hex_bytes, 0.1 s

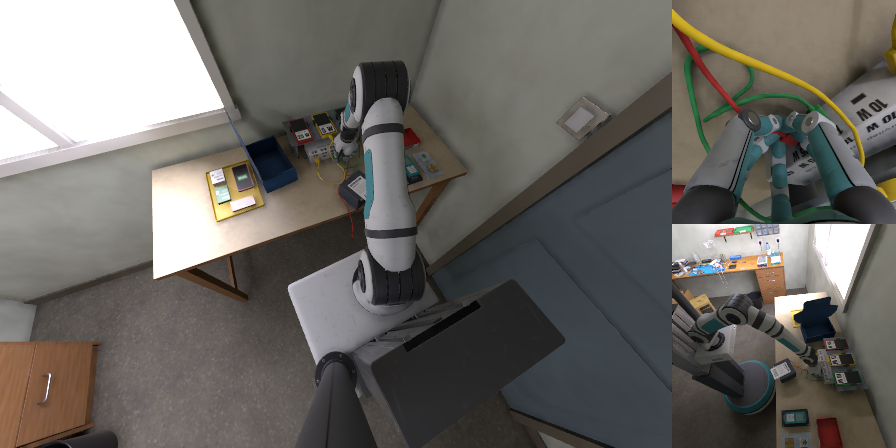R 37 789 782, -6 95 29, -19 -30 93, 14, tips 0 -14 145, 7 -6 143, 13 4 144, -15 9 143, -10 -5 144. Base. Camera 1666, 0 89 46, 100 0 0

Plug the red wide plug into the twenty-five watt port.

7F87E07F9818804804FF2800800800800800800800800800800800800800800800800800800
